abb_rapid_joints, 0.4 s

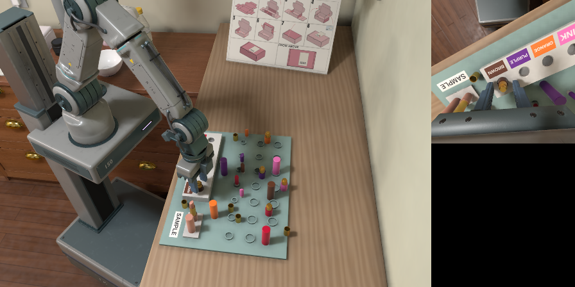R joints 2 25 -2 118 2 38 -5, 497 -29 56, 0 0 -100, 0 100 0, 36. Torso joints 515. Camera 927 -548 912, -39 57 -72, 86 51 -6
MoveAbsJ [2.1,24.8,-2.1,117.5,1.6,37.5,-5.2], vmax, fine, tool0;
g_MoveTo 35.7;
Set_torso [514.6];

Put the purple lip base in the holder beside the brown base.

MoveAbsJ [-0.7,23.1,-0.9,109.2,0.5,48.1,-4.3], vmax, fine, tool0;
